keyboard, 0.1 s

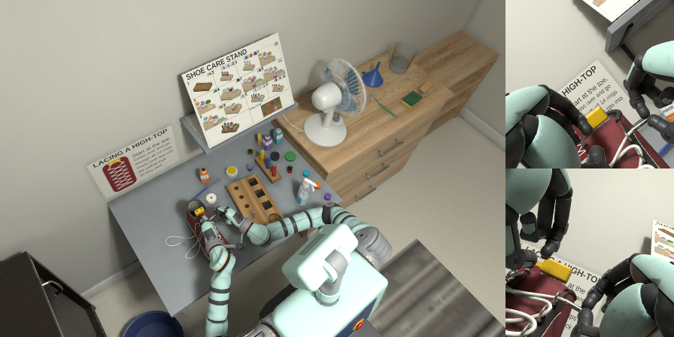R -108 1355 679, -82 47 32, -30 -84 46, 0, tips 15 32 90, 16 44 92, 6 37 57. L -138 1336 627, -22 76 61, 45 63 -63, 6, tips 15 -26 90, 15 -53 92, 6 -36 62. Base. Camera 1505, 2 83 55, 100 -3 0

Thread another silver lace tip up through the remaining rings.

R> d3 w4 L> x1
